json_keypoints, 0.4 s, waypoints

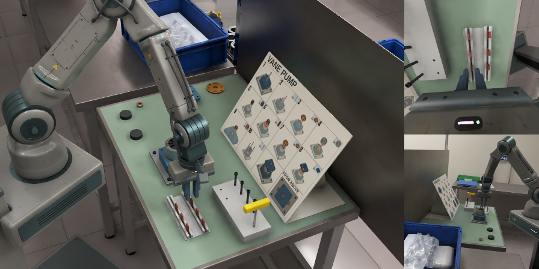R 259 -367 59, 1 1 -100, -89 45 0, 15. Base. Camera -439 -954 1047, 60 47 -65, 63 -78 1
{"arm": {"points": [258.6, -367.6, 178.6, 274.8, -374.7, 58.7, 243.9, -359.2, 58.6]}, "base": [0.0, 0.0, 0.000]}

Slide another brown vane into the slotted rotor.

{"arm": {"points": [258.0, -367.7, 164.2, 274.1, -374.8, 44.3, 243.2, -359.3, 44.2]}, "base": [0.1, 0.0, 0.000]}
